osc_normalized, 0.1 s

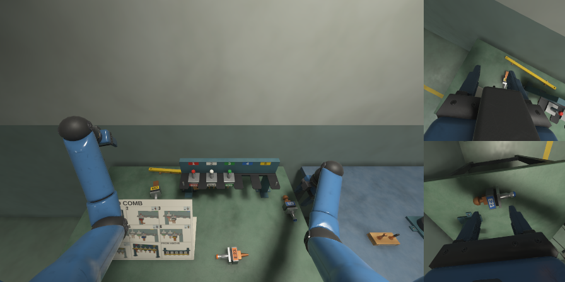R 539 -444 139, -1 23 -97, -100 -6 0, 63. L 613 442 430, 55 23 -80, 32 -95 -6, 61. Base. Head 0 42. Camera 114 0 905, 74 0 -67, 0 -100 0

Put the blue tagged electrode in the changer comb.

[0.001, 0.013, -0.048, 0.000, 0.000, 0.000, -0.34, 0.000, 0.000, 0.000, 0.000, 0.000, 0.000, -0.29, 0.000, 0.000, 0.000, 0.000, 0.000]
